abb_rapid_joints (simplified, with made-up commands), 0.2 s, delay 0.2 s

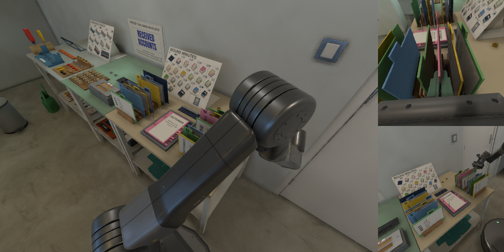R joints 110 55 79 -130 -86 -138, 93 -541 918, 86 11 -50, 11 -99 -4, 2. Torso joints 419. Base. Head -44 45. Camera -114 -61 1462, 51 -49 -71, -70 -72 0
MoveAbsJ [109.6,55.5,78.9,-129.5,-85.9,-138.1], v10, fine, tool0;
g_MoveTo 2.2;
Set_torso [418.6];
Set_base [0.0,0.0,0.0];
Set_head [-44.3,45.1];

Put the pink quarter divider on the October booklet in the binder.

MoveAbsJ [109.4,46.6,74.2,-129.3,-94.6,-127.5], v400, fine, tool0;
g_MoveTo 0.4;
